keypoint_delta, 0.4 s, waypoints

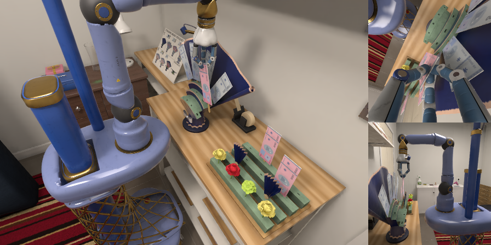R 70 352 759, -1 100 9, 87 -3 48, 0, tips 0 -8 147, 6 4 146, -6 4 147. Base. Camera 754, -1 65 76, 100 2 0

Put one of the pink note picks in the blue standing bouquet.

R426480645505500467513501471t500514492i485490490m513488490 B500500500
